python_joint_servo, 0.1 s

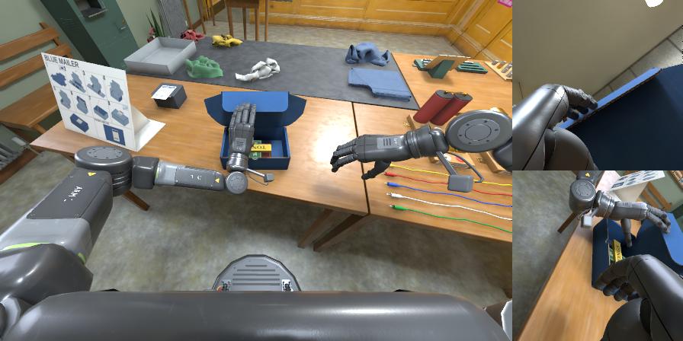R joints 76 86 -73 125 113 -54 -43, 351 -259 162, 12 7 -99, 30 95 11, 67, tips 15 5 125, 21 88 126, 4 88 125, -13 88 122, -27 89 109. L joints 71 24 -110 101 -52 -86 117, 556 15 156, 95 -16 -25, -25 4 -97, 96, tips 15 12 123, 21 -104 124, 4 -108 125, -12 -106 122, -28 -104 102. Torso joints 288. Base. Head 0 53. Camera 86 -2 548, 57 0 -82, 0 -100 0
right.servo_j([1.333, 1.508, -1.282, 2.185, 1.971, -0.935, -0.749])
right.gripper.move(0.067)
right.move_thumb(0.015, 0.005, 0.125)
right.move_index(0.021, 0.088, 0.126)
right.move_middle(0.004, 0.088, 0.125)
right.move_ring(-0.013, 0.088, 0.122)
right.move_little(-0.027, 0.089, 0.109)
left.servo_j([1.241, 0.422, -1.913, 1.756, -0.916, -1.506, 2.034])
left.gripper.move(0.096)
left.move_thumb(0.015, 0.012, 0.123)
left.move_index(0.021, -0.104, 0.124)
left.move_middle(0.004, -0.108, 0.125)
left.move_ring(-0.012, -0.106, 0.122)
left.move_little(-0.028, -0.104, 0.102)
torso.move(0.288)
base.move(0.000, 0.000, 0.000)
head.move(0.002, 0.919)

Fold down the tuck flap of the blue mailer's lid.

right.servo_j([1.325, 1.476, -1.279, 2.150, 1.989, -0.922, -0.845])
right.gripper.move(0.046)
right.move_thumb(0.015, 0.017, 0.125)
right.move_index(0.021, 0.077, 0.126)
right.move_middle(0.004, 0.075, 0.125)
right.move_ring(-0.013, 0.076, 0.122)
right.move_little(-0.027, 0.076, 0.109)
left.servo_j([1.262, 0.481, -1.918, 1.842, -0.906, -1.506, 2.010])
left.gripper.move(0.089)
left.move_thumb(0.015, 0.000, 0.124)
left.move_index(0.021, -0.100, 0.125)
left.move_middle(0.004, -0.106, 0.125)
left.move_ring(-0.012, -0.100, 0.122)
left.move_little(-0.028, -0.096, 0.107)
head.move(0.004, 0.917)
